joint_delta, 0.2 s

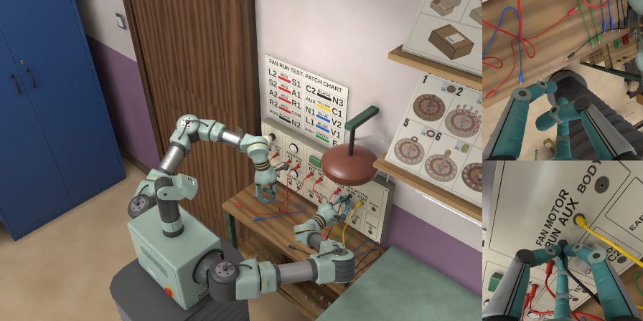R joints 85 35 -111 105 7 -87 -41, 697 -169 220, 100 1 0, 0 0 -100, 6, tips 0 -11 146, 9 5 145, -9 5 145. L joints 113 25 -109 98 -88 77 -40, 501 39 229, 3 -25 -97, 9 -96 26, 29, tips 0 -28 102, 17 -10 147, -17 -9 146. Torso joints 349. Base. Camera -456 -954 1551, 49 60 -63, 73 -68 -7

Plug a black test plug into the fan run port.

R505488496464493532499511t500520488i473483477m525484480 L498499499496501501496500t500500500i500500500m500500500 B500500500
